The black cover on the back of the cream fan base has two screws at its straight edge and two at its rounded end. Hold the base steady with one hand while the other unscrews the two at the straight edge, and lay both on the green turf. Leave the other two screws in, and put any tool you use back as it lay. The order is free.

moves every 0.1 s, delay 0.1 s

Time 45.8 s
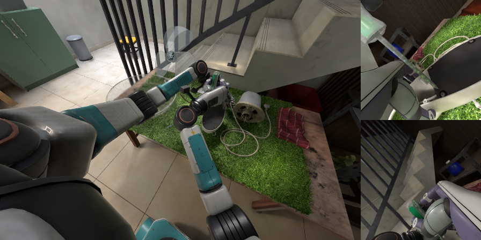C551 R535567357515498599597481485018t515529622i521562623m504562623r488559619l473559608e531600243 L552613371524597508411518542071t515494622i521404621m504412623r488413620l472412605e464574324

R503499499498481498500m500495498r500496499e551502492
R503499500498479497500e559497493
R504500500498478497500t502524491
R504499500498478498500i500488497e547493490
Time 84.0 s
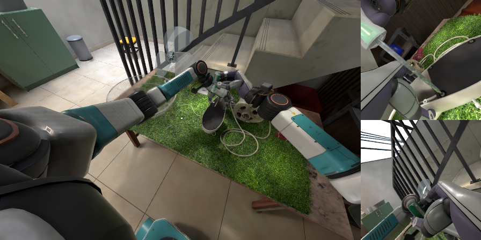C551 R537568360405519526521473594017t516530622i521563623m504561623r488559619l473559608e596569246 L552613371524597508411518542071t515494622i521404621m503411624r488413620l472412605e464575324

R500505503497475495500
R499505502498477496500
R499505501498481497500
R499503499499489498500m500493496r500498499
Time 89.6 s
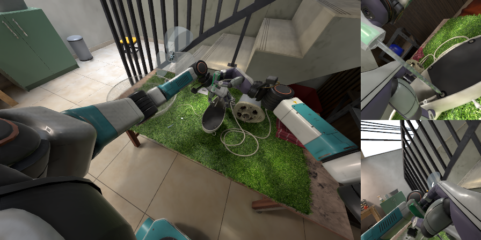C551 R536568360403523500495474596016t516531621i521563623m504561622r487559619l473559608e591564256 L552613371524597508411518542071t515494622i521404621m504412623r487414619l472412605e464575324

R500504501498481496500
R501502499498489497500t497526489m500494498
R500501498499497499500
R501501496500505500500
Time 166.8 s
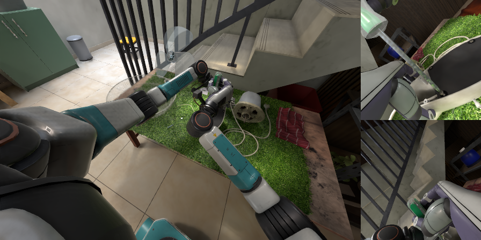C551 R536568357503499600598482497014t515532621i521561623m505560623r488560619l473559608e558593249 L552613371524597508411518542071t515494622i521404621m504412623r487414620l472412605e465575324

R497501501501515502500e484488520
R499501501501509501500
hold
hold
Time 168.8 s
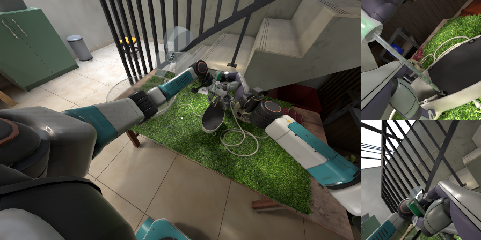C551 R536568359412515544539472588013t516532621i521561622m505559622r488560619l473559608e598572241 L552613371524597508411518542071t515494622i521404621m504412623r487414620l472412605e465575324

R501504503498477496500
R501504503498477496500e491485524
R500505503498476495500e484484529
R500505503497476495500e478482535
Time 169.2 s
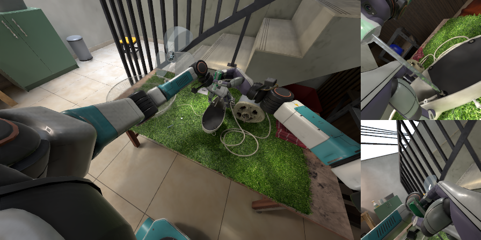C551 R536568360403521509503474596013t516532622i521561623m505559622r488560619l473559608e595563253 L552613371524597508411518542071t515494622i521404621m504412623r487414620l472412605e464575324

R500505503497477496500
R500505501498481496500
R500503499499489497500
R500501498
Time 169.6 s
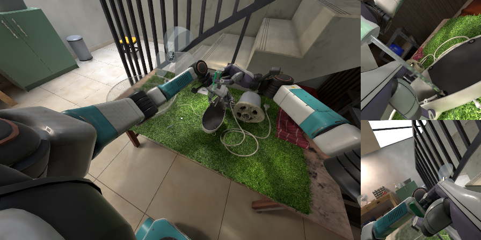C551 R536568360404525484478476595013t516532621i521561623m505559622r488560619l473559608e586556264 L552613371524597508411518542071t515494622i521404621m504412623r487414620l472412605e465575324

R501501497500505500500
R501501497501512501500
R502501496502516503500
R501501495502519503500
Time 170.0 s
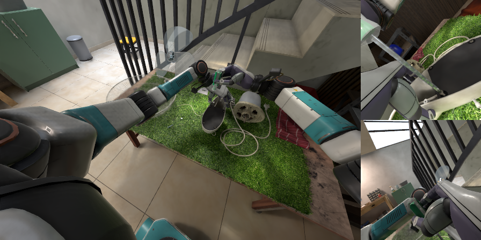C551 R536567360403524495489476596013t516532621i521561623m505559623r488560619l473559608e590558261 L552613371524597508411518542071t515494622i521404621m504412623r487414620l472412605e464575324

R501501495502520503500
R501501495502519503500
R500501496502518503500
R500501496502517503500
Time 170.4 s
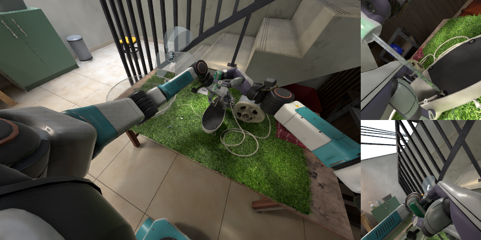C551 R536567359405519526521473594013t515532621i521561623m505559623r488560619l473559608e598566246 L552613371524597508411518542071t515494622i521404621m504412623r487414620l472412605e465575324

R499501495502517503500
R499501496501518503500
R499501496502519503500
R499501496502521502500
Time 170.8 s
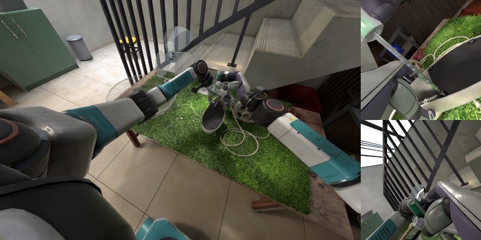C551 R536567359414515548543473586013t515532621i521561623m505559623r488560619l473559608e599570241 L552613371524597508411518542071t515494622i521404621m504412623r487414620l472412605e465575324

R498501496502523503500e488521493
R497501496502524504500e481525497
R497501496503525504500e472529499
R497501496503526504500e465530502
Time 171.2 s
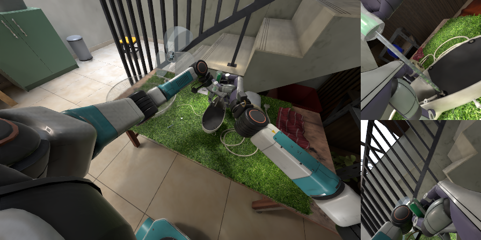C551 R537567358438508578574474562013t515532621i521561623m505559623r488560619l473559608e591582239 L552613371524597508411518542071t515494622i521404621m504412623r487414620l472412605e464575324

R496501496503528504500e458529506
R496501497503528504500e453527510
R495501497503528504500e449522514
R496501498502528504500e448515517
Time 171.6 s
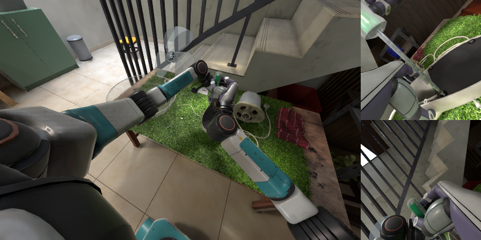C551 R537568358469503595592477531013t515532621i521561623m505559623r488560619l473559608e577591241 L552613371524597508411518542071t515494622i521404621m504412623r487414620l472412605e465574324

R495501499502527504500e453506520
R496501500502525504500e464495524
R496501500502520503500e476489524
R498501500502515502500e484488520
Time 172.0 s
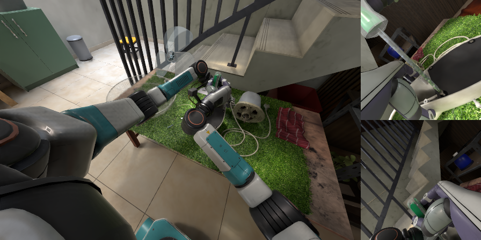C551 R536568357509499600598483491013t515532621i521561623m505559623r488560619l473559608e556592252 L552613371524597508411518542071t515494622i521404621m504412623r487414620l472412605e465575324

R499501500501509501500
hold
hold
hold
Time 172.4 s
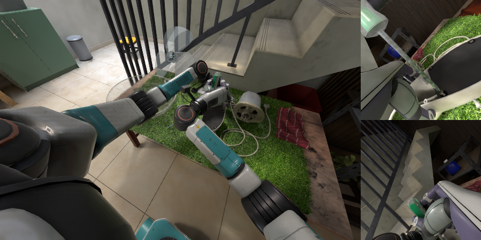C551 R536568357517498598597484483013t515532621i521561623m505559623r488560619l473559608e554590255 L552613371524597508411518542071t515494622i521404621m504412623r487414620l472412605e465575324

R500503503498500499500e503497504
R499505505497498499500t500524489m500499499e508494506
R501504504497492498500e519496499
R503504503497484497500e531500488
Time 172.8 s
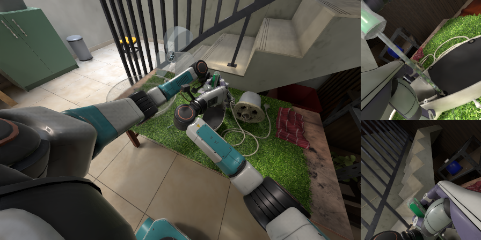C551 R536568358512500599598482488013t516532621i521561623m505560622r488560619l473559608e558589256 L552613371524597508411518542071t515494622i521404621m504412623r487414620l472412605e465575324

R505503502497476496500
R505503502497470495500
R505504502497467495500
R504504502496466495500e549487474
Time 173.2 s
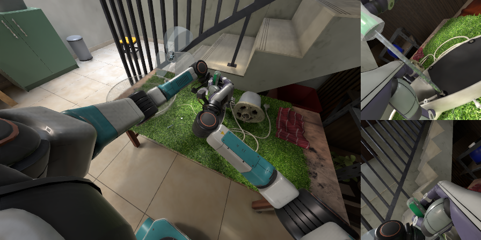C551 R536568359473504596593476527013t516532621i521561622m505560622r488560619l473559608e578586247 L552613371524597508411518542071t515494622i521404621m504412623r487414620l472412605e465575324

R504504502496466494500e540489474
R503503502497466494500
R503503502497467495500
R503503502497468495500
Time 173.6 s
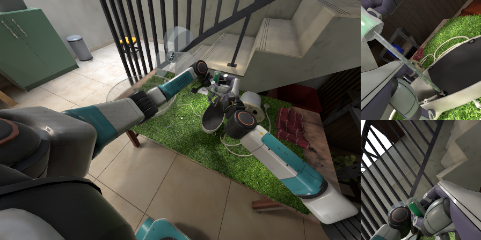C551 R535568359432511573568472568013t516532621i521561622m505560622r488560619l473559608e593579240 L552613371524597508411518542071t515494622i521404621m504412623r487414620l472412605e465575324

R503503502497471495500
R503503502497473496500t497524489
R502504502497475496500
R502504502497477495500
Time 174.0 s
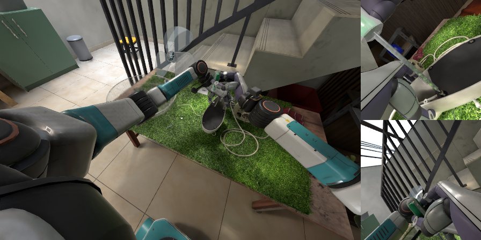C551 R535568359410518541535471589013t516532621i521561622m505560622r488559619l473559608e599569243 L552613371524597508411518542071t515494622i521404621m504412623r487414620l472412605e465575324

R501504502498477496500
R501504502498477496500e489489522
R501504502498476495500
R500505502497475495500
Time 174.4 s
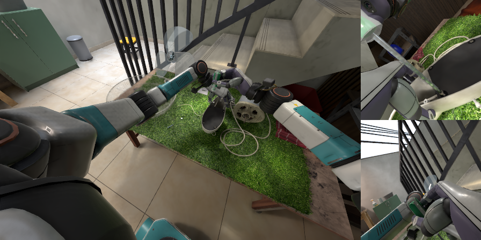C551 R535568360403523509502473596013t516532621i521561622m505560622r488559619l473559608e595563253 L552613371524597508411518542071t515494622i521404621m504412623r487414620l472412605e465575324

R500505502497477496500
R500504501498481496500
R500502499499488497500
R500500498500496499500
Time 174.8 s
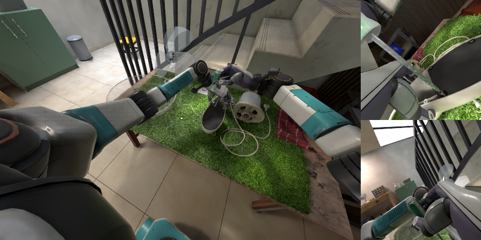C551 R535568360405527485478476594013t516532621i521561622m505560622r488559619l473559608e587556263 L552613371524597508411518542071t515494622i521404621m504412623r487414620l472412605e465575324

R501500497501504500500
R502501497501511501500
R501501496501516502500
R501501496502519503500
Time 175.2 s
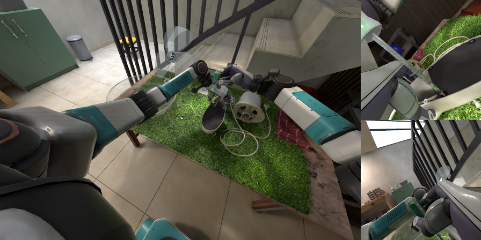C551 R535568359404526495488475596013t516532621i521561622m505560622r488560619l473559608e590558260 L552613371524597508411518542071t515494622i521404621m504412623r487414620l472412605e465575324

R501501496502519503500
R500501496502519503500
R500501496502518502500
R500501496502518502500t498524489m499500500r500495498
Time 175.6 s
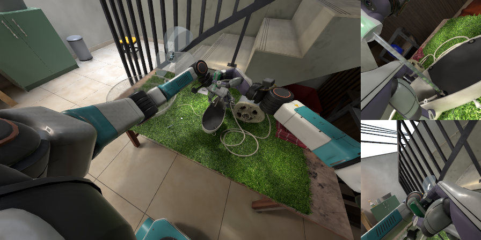C551 R535568359405521523517473595013t515533621i521561622m505560622r488560619l473559608e598564249 L552613371524597508411518542071t515494622i521404621m504412623r487414620l472412605e465575324

R499501497502518503500
R499500497502518503500
R499500496502519503500 Lt504485499i499505501m500507500r501501500
R499500496502521503500e495516492
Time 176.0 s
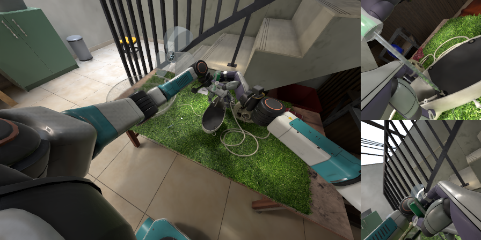C551 R535568359414517548543472586013t515533621i521561622m504560622r487560619l473559608e599569242 L552613371524597508411518542071t515494622i521404621m504412623r487414620l472412605e465575324

R499500497503522503500e490518496
R498501497503524503500
R497501497502525504500
R497501497502526504500m501494497r501496499
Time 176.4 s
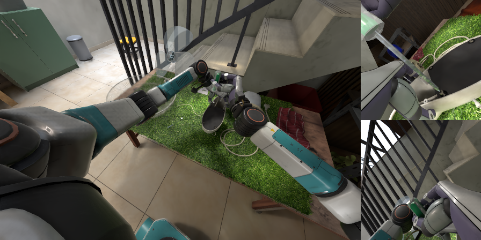C551 R535567359435511575570472565013t515533621i521561622m504560622r487560619l473559608e595576240 L552613371524597508411518542071t515494622i520404621m503412623r488413620l472412605e464575324

R497501497503528504500e461528509
R497501497503529504500
R496500498503528504500
R496500499503528504500m500496498r500494498e450515518
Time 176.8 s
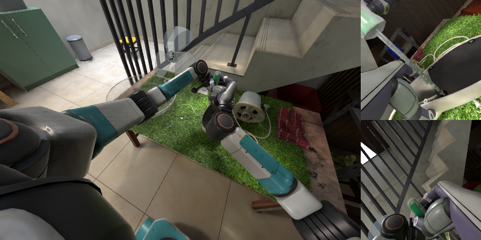C551 R536567358469505595592476531012t515533621i521561622m504559621r487560619l473559608e579588243 L552613371524597508411518542071t515494622i520404621m503412623r488413620l472412605e464575324

R497500500502527504500e452507520
R497501500502524503500e460499522
R497501500502520503500e472492522
R498501500501515502500e482488520
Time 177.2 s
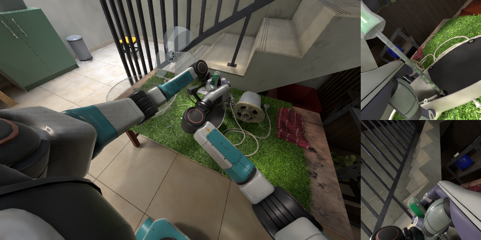C551 R536567358506501600598481494012t515533621i521561622m504559621r487560619l473559608e560591251 L552613371524597508411518542071t515494622i520404621m503412623r488413620l472412605e465575324

R499501500500509501500
hold
Lt502486499i500505501
hold
